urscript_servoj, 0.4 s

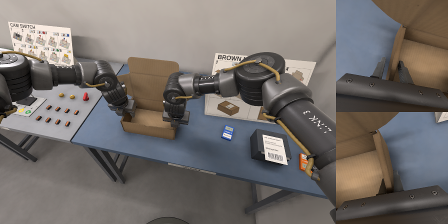R joints 86 -3 -116 74 -64 -13 -1, 578 -25 841, 27 -5 -96, -17 -99 0, 9. L joints 88 25 -114 86 -55 -12 -40, 617 207 863, 27 -4 -96, -16 -99 0, 34. Torso joints 774. Base. Head 2 50. Camera 125 2 1466, 65 2 -76, 3 -100 0
servoj([1.5002, -0.0519, -2.0283, 1.2955, -1.1089, -0.2209, -0.0251]) # right
rq_move(234) # right
servoj([1.5383, 0.4422, -1.9849, 1.4949, -0.9644, -0.2160, -0.6902]) # left
rq_move(175) # left
set_torso([0.774])
set_base([0.000, 0.000, 0.0000])
set_head([0.0275, 0.8694])

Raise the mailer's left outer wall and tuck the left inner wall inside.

servoj([1.5002, -0.0532, -2.0273, 1.2917, -1.1108, -0.2193, -0.0220]) # right
rq_move(180) # right
servoj([1.6080, 0.4590, -1.9548, 1.5493, -1.0344, -0.1836, -0.6512]) # left
set_base([0.000, 0.000, -0.0003])
